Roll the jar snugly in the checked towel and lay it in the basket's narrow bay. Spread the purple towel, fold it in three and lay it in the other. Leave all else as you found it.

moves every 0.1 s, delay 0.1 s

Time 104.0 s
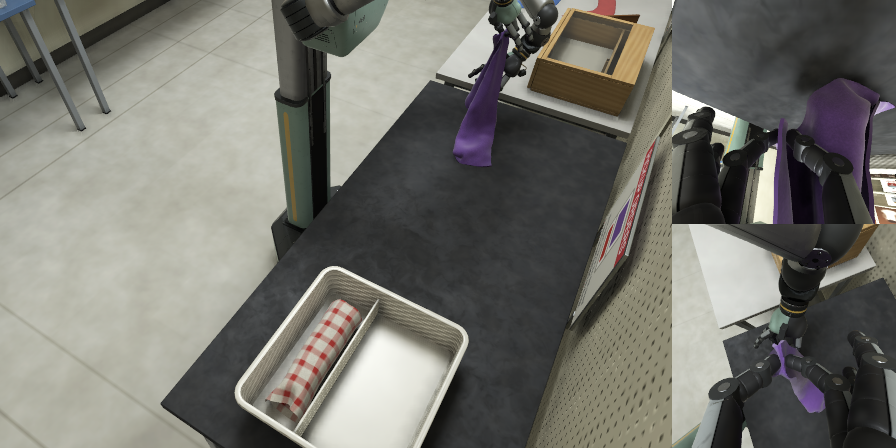C549 R635696619533587536567505426002t500488644i523578645m500508644r477577645e557606545 L632755628439577482528500404000t500510646i523418644m500492648r477421645e627651678

R495496491501505501500 L498494496500496499500
R492494483501510502500 L497489493500493498500
R490492477502515504500 L497485491500489497500i500501500
R489491474503517504500 L497483490500488496500
R489491473503517504500 L497483490499488496500
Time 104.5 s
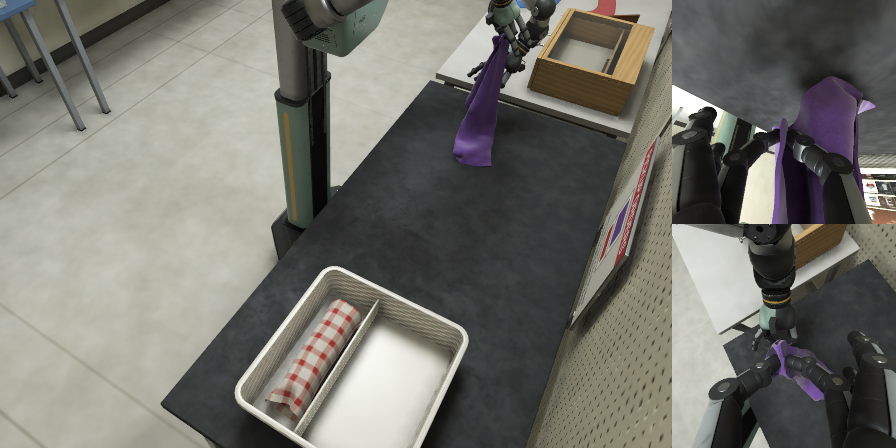C549 R632694611535588532552510415002t500488644i523578645m500508644r477577645e554604539 L632750624444579474540499409000t500510646i523419644m500492648r477422645e625651685

R490492472502517504500 L497483489499487496500i500502501
R490492473502517504500 L498482489500487496500i500503501
R490491474502517504500 L498482489500488497500
R490491473502517505500 L497483489499488497500
R489492473503518505500 L497483489499487496500
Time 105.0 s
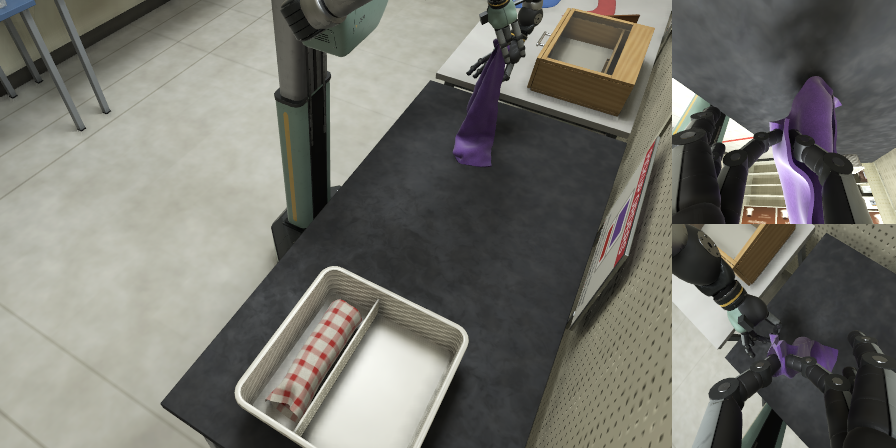C549 R627690596538589524521517404002t500488643i523578645m500508644r477577645e549601529 L632741618457582462560495420000t500510646i523422645m500493648r477422645e619649698

R489492473503518504500 L497483489500487496500
R490491473502517504500 L497483488500488497500
R490491472502517504500 L497483488499488497500
R490492473502517504500 L498483489499488496500
R490491473502518504500 L497483489500488496500
